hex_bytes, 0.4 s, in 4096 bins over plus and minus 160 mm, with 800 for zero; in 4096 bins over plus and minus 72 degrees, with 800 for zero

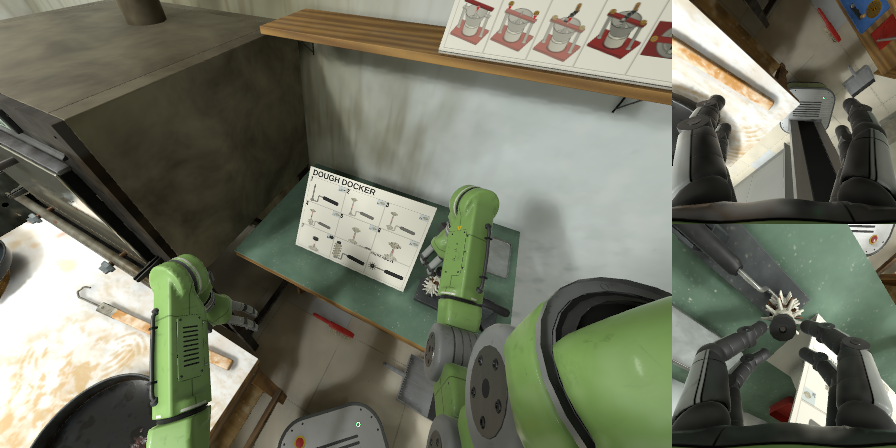R 298 657 395, 0 100 0, -96 0 -29, 36, tips 18 -26 146, 18 26 147, -18 26 147, -18 -26 147. L -283 678 226, 0 100 0, 97 0 24, 126, tips 18 74 147, 18 -74 147, -18 -74 147, -18 74 147. Base. Camera 807, 0 77 64, 100 0 0

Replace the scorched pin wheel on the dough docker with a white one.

8507528017FF7FAD82B69800800800800800800800800800800800800800800800800800800000800800800800800800800800800800800800800800800
